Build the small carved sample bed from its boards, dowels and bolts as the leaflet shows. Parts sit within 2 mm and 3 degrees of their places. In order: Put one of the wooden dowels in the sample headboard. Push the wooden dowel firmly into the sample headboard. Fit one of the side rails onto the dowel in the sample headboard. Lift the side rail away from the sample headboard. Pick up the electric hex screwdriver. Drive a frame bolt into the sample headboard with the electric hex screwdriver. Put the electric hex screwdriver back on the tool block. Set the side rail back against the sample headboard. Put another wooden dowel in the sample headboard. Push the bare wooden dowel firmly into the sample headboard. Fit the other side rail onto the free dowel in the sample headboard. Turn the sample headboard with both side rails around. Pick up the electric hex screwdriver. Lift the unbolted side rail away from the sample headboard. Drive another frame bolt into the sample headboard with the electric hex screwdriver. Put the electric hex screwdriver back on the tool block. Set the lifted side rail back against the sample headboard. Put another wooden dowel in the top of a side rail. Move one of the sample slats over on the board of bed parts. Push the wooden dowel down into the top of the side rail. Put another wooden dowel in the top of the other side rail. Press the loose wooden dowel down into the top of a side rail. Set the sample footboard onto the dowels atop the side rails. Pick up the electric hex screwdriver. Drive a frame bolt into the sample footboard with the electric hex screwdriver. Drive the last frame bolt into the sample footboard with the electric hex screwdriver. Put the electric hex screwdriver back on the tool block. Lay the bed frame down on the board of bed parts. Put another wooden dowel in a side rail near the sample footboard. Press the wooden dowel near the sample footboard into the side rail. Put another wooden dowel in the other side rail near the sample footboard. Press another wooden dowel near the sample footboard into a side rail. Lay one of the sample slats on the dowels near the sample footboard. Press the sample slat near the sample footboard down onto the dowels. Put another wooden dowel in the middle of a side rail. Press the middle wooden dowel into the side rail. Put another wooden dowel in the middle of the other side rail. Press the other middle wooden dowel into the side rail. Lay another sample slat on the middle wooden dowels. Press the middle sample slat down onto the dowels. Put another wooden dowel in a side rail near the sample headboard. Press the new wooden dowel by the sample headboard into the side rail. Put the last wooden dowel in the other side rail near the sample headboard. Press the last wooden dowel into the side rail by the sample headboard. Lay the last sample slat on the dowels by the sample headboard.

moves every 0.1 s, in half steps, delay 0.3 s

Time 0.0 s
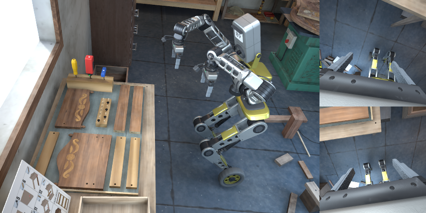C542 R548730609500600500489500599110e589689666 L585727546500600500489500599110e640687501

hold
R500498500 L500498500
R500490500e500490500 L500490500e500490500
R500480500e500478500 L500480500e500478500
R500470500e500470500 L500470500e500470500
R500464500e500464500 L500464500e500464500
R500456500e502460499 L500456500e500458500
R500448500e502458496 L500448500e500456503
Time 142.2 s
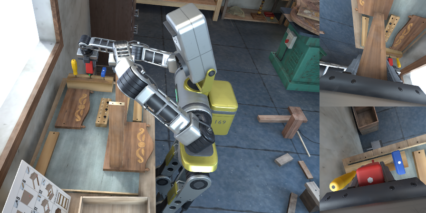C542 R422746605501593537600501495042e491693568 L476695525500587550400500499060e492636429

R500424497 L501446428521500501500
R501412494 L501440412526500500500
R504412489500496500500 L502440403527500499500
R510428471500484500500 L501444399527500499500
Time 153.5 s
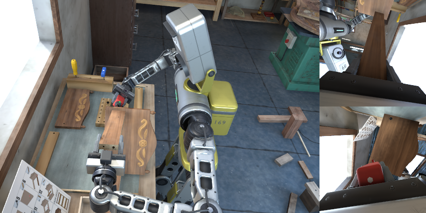C542 R471739516481487403586545477042e540710591 L477673403499496600400500499060e549678339

hold
R500490487
hold
R502490486
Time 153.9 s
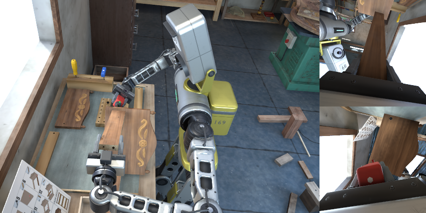C542 R471739515481487403586545477042e540710591 L477673403499496600400500499060e549678339

hold
hold
R500490487
hold
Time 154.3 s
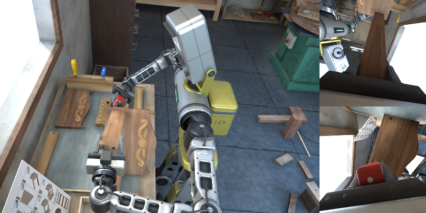C542 R471739515481487403586545477042e540710591 L477673403499496600400500499060e549678339

R502490486
R502490486
hold
hold
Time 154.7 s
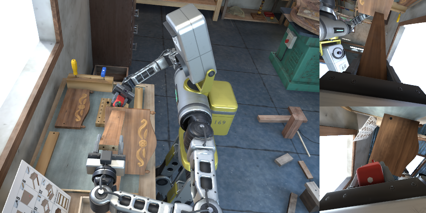C542 R471739515481487403586545477042e540710591 L477673403499496600400500499060e549678339

R500490487
hold
R502490486
R502490486
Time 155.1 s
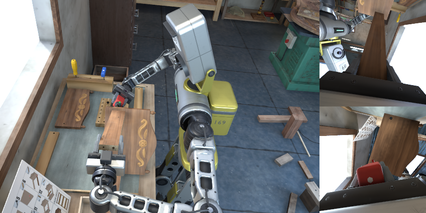C542 R471739515481487403586545477042e540710591 L477673403499496600400500499060e549678339

hold
hold
R500490487
hold
